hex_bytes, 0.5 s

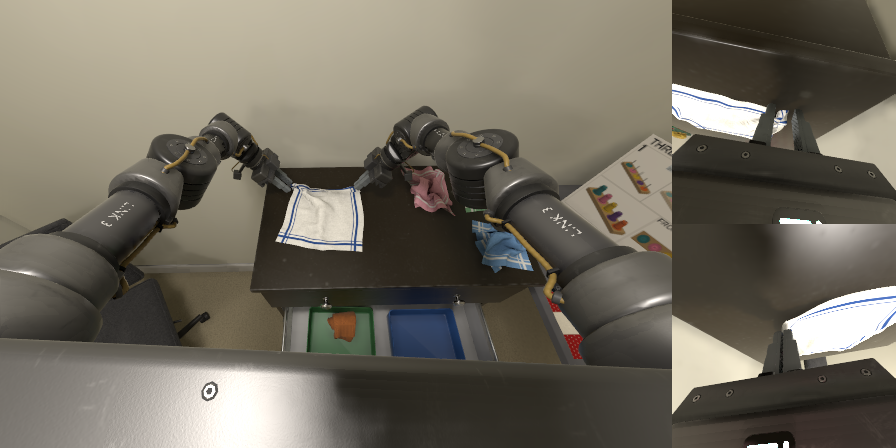R 72 624 553, -58 82 0, 2 1 -100, 2. L -162 647 574, 58 82 -3, 4 0 100, 24. Base. Camera 1053, 0 84 54, 100 0 0

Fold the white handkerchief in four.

800800800800800800FFF7FF80480E800800800C71800800800
